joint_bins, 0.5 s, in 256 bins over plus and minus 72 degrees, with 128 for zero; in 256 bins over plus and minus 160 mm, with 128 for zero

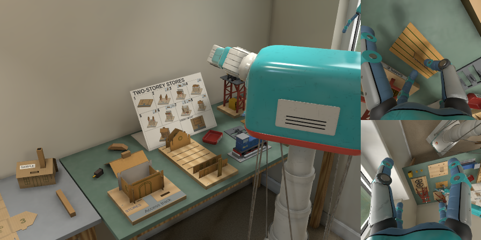R joints 105 46 -57 81 109 -116 -25, 446 -151 538, 0 0 -100, 0 100 0, 126, tips 0 -73 123, 72 0 123, 0 72 123, -72 0 123. L joints 66 46 -90 75 -95 61 -79, 504 280 55, 0 0 -100, -55 -84 0, 22, tips 0 18 123, 96 0 109, 0 -18 123, -90 0 114. Torso joints 536. Base. Camera -1225 -35 931, 81 36 -47, 39 -92 -2

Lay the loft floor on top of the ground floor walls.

128 128 128 128 128 128 128 255 128 128 128 128 128 128 128 128 128 128 128 128 124 123 127 121 127 124 125 14 128 121 128 128 128 128 128 134 128 126 128 126 128 128 128 128
